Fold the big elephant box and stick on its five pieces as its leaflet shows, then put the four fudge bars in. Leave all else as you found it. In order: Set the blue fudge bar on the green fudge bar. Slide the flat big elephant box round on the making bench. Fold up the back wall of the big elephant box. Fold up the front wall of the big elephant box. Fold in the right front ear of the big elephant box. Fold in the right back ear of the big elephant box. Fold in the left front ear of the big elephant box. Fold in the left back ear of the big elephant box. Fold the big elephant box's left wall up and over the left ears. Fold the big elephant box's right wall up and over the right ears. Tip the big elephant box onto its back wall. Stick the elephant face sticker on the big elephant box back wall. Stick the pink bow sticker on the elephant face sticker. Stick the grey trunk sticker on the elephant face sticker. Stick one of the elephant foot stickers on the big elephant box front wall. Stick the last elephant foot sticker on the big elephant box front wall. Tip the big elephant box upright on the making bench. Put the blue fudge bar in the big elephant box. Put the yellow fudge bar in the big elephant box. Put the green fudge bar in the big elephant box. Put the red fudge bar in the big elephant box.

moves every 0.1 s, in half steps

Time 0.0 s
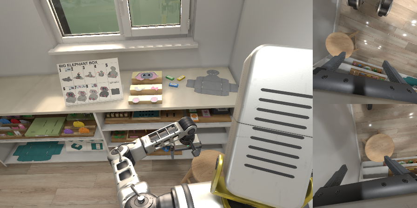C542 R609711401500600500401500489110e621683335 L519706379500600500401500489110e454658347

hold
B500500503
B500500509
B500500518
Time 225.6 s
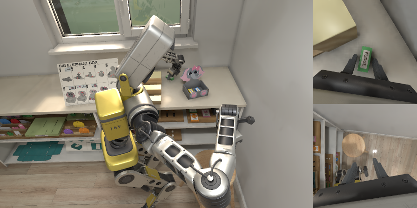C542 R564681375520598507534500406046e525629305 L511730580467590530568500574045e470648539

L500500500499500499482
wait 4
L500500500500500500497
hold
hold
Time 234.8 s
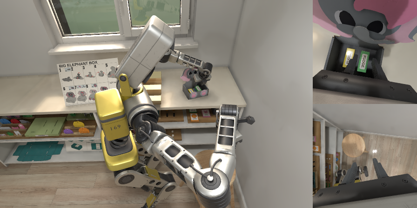C542 R564681375520598507534500406046e525629305 L560715535489590542596500526042e498643521

L490394502502502507500e488446508
L486394503503504511500e490448502
L479394511503504514500e489448500
L473400521505506515500
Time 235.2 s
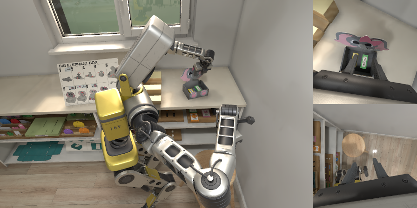C542 R564681375519598507534500406046e525629305 L558695536485589544597504524042e496631522

L463410540506506520500
L456420557505506521504
L450436571505506521500
L447450581505508521500
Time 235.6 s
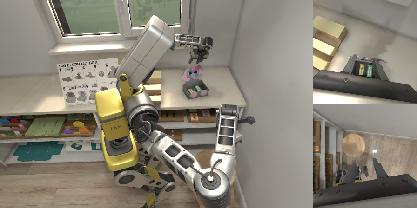C542 R564681375520598507534500406046e525629305 L550676545475584548596517520046e490624525

L445460586505508524500
L445464588505506524500
L444466590505506524500
L443466589504506522500
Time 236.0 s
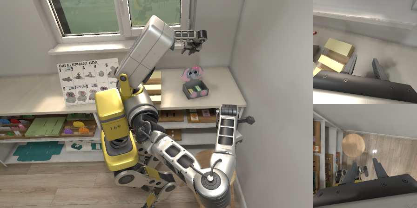C542 R564681375520598507534500406046e525629305 L536667566463576553593534516046e485622528

L444464587504506520500
L442462586504506520500
L442460586504506520500
L442460583502504518500
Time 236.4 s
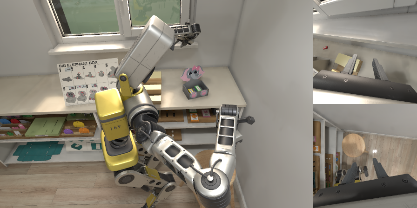C542 R564681375520598507534500406046e525629305 L524659584454569556587547513046e480621531

L449462573502502515500
L457468561502502513500
L476480538
hold
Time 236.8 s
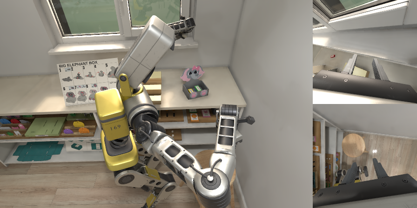C542 R564681375520598507534500406046e525629305 L515652597449565557583555512046e480621531

hold
hold
hold
B499500499
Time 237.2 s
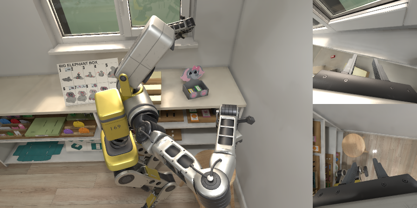C542 R564681375520598507534500406046e525629305 L515652597449564557583555512046e480621531

B494500492
B484500478
L500498497 B472501462
R496498496 B462502448
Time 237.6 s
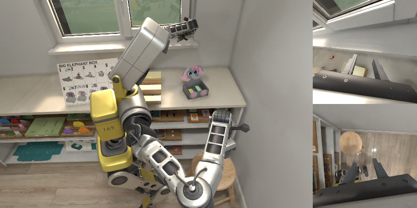C542 R553681364520598505526500403046e513629299 L522652589454564561583555505046e481621527

L500498497500502500500 B455503438
R499500499 L501500499 B450503431
B448503427
R499500499 B448503428
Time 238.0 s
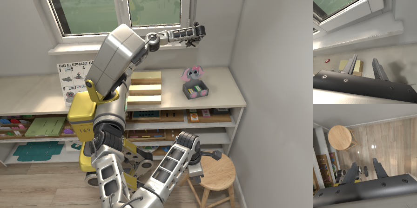C542 R525681342521598502508500400046e469629284 L534652569466564568583555490046e483621514

B452503434
B458503443
B467502454
R503500503 B478501468
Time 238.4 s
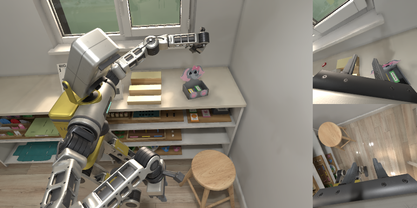C542 R491681325521598498490500401046e428630279 L543652546479564574580555475046e483621502

L500502503 B490500484
R506502503 L499502504 B495500497
B491500504
B482500507
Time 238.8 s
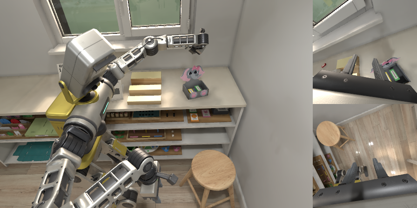C542 R487681325520598498489500401046e422629279 L540653546480564574579555474046e480621502

B472500509
B464499511
B456499513
B449499516
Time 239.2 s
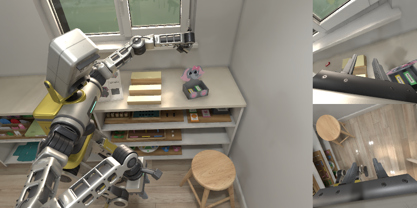C542 R474681329521598498492500400046e411629281 L519652552477564573580555477046e463621506

B443499518
B438499519
B434499520
L499500501500498500500 B431499522
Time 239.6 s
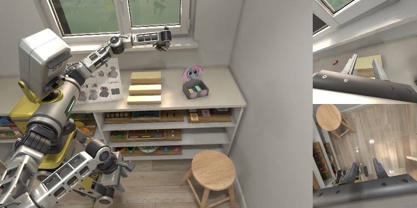C542 R451681336521598500498500400046e393629284 L483652561473564572582555481046e431621511

B430499523
B429498523
B429498522
R500500500 B430499522
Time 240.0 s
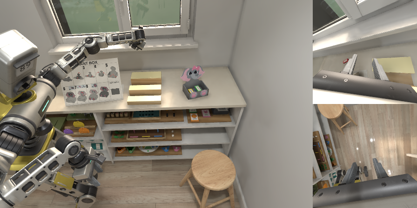C542 R429681341521598501504500400046e371629286 L447652568468564569583555487046e394621515

B433499521
B437499520
B443499518
L503500497 B448499516
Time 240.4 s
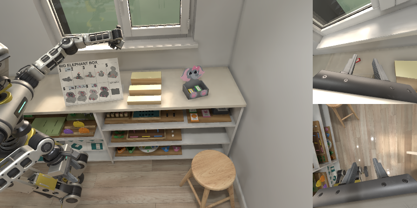C542 R403681346521598502511500401046e351629287 L407652573464564567583555492046e361621517

R501500499 B455499514
B462499512
B470500510
B478500507
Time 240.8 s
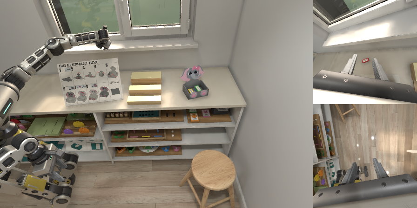C542 R390681347521598503514500401046e338629286 L386652574462564566584555495046e340621517

L501500501 B487500504
hold
hold
hold
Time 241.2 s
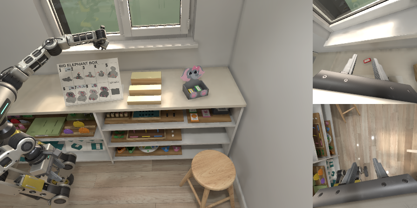C542 R388681347521598503514500401046e336629286 L384652575461564566583555495046e336621517

hold
hold
hold
L479508511493514493500
L457516520485528486500
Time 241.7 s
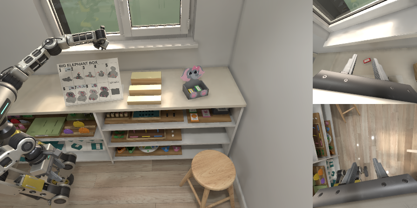C542 R389681347520598503514500401046e336629286 L383653575464566566584554491046e332620519

L446522523481536480500
L455524516481538480500
L462522511482540481500
L465522511484540479500
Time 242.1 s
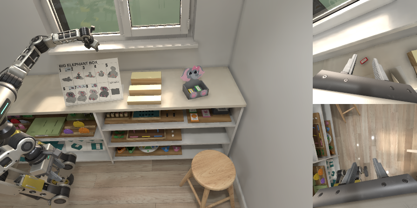C542 R388681347520598503514500401046e336629286 L372657579493578562584538462046e306625533

L466524510486542479500
L469524507486542479500
L468524506489540479500
L468524506491540478500
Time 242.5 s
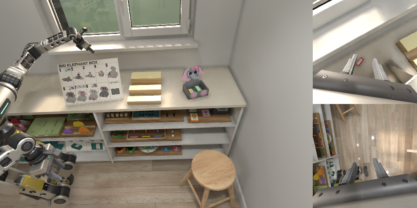C542 R388681347520598503514500401046e336629286 L365662580523582552573521434046e286640537

L468528506492540476500
L466530504492540476500
L463536504495540476500
L462540503498540476500
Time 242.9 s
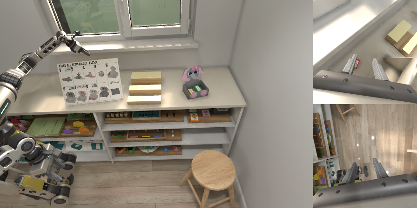C542 R388681347521598503514500401046e336629286 L358669581551578537552506415046e271658534

L458550504498530482500
L454558506498518487500
L455568507500510494500
L461572507e472540471
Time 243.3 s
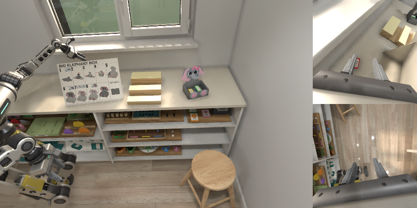C542 R388681347521598503514500401046e336629286 L349681583564572527538500408046e262670527

L471576508e482536475
L478578509e484530477
L486580509e488524481
L493582510e497522486
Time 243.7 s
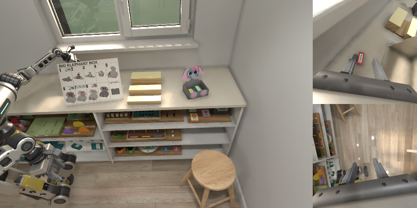C542 R388681347521598503514500401046e336629286 L344697584564572527538500407046e258677522

L505580513e505520491
L512578514e514516497
L519572515e520514502
L520564513e523512505
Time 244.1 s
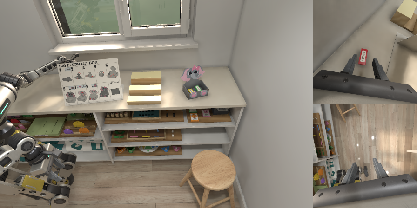C542 R388681348521598503514500401046e336629286 L346714587564572526538500407046e261681521

L513538509
hold
hold
hold
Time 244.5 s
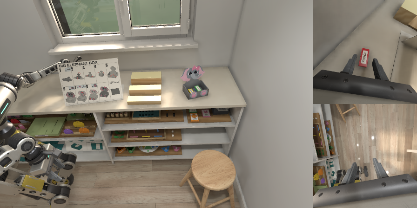C542 R388681347521598503514500401046e336629286 L347719588564572527538500407046e263682521

hold
L510512504
L519526506
L524534509
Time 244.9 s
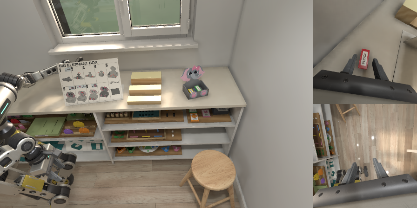C542 R388681348521598503514500401046e336629286 L350723589564572527538500407046e265682522

L526536507
L521532506
L514528505e524512500
L507516504
